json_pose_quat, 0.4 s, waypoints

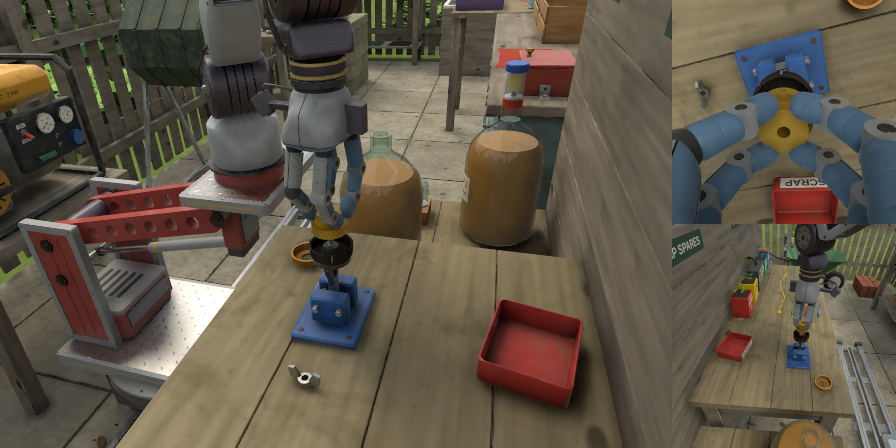R 632 -394 171, 0 0 -100, 21 98 0, 6, tips 19 -11 145, 18 12 145, -18 11 145, -18 -12 146. Base. Camera 804 -867 452, -28 81 -52, 95 30 -5
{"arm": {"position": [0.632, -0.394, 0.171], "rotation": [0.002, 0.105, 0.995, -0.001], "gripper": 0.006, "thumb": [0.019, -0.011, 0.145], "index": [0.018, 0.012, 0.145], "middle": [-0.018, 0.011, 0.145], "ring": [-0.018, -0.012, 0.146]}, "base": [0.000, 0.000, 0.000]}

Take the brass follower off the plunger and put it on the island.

{"arm": {"position": [0.643, -0.351, 0.179], "rotation": [0.001, 0.104, 0.995, -0.001], "gripper": 0.000, "thumb": [0.018, -0.002, 0.141], "index": [0.018, -0.002, 0.139], "middle": [-0.018, -0.004, 0.138], "ring": [-0.018, 0.004, 0.138]}}
